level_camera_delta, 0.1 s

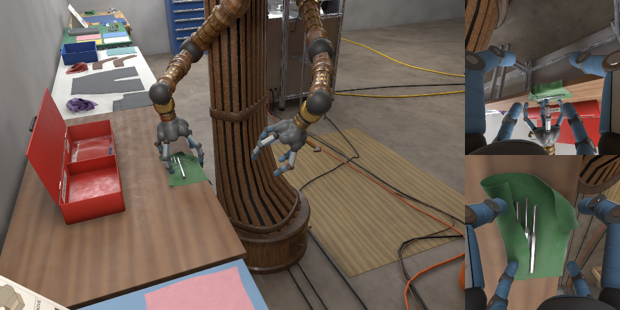R -229 708 1198, 16 99 6, 91 -12 -39, 149, tips 0 -85 179, 84 0 179, 0 84 179, -84 0 179. L 115 666 1105, -55 82 15, 36 40 -84, 119, tips 0 70 179, 70 0 179, 0 -69 179, -69 0 179. Base. Camera 1599, -2 51 86, 100 3 0

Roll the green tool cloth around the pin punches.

R504500500500500500499t500500500i500500500m500500500r500500500 L500500500500500500501t500500500i500500500m500500500r500500500 B500500500
